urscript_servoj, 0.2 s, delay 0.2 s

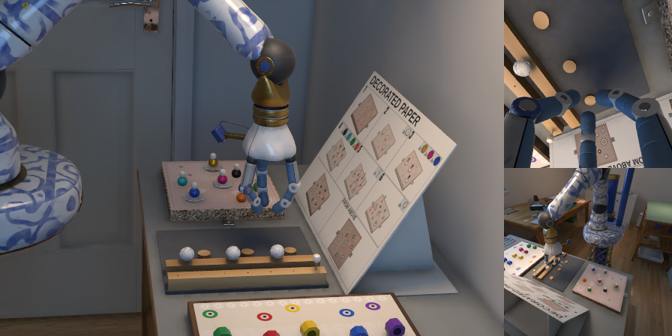R joints -19 43 -38 98 33 50 -64, 544 -70 879, 1 -1 -100, 85 53 1, 21, tips 0 -19 146, 16 9 147, -16 9 147. Torso joints 522. Base. Camera 254 -1365 1474, 18 91 -37, 98 -18 5
servoj([-0.3366, 0.7449, -0.6636, 1.7098, 0.5683, 0.8731, -1.1245])
rq_move(218)
set_thumb([0.000, -0.019, 0.146])
set_index([0.016, 0.009, 0.147])
set_middle([-0.016, 0.009, 0.147])
set_torso([0.522])
set_base([0.000, 0.000, 0.0000])

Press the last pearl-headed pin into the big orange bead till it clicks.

servoj([-0.1111, 0.9106, -0.6458, 1.3955, 0.5885, 1.0281, -1.2175])
set_thumb([0.000, -0.018, 0.146])
set_index([0.015, 0.009, 0.146])
set_middle([-0.016, 0.010, 0.147])
set_base([0.000, 0.000, -0.0001])
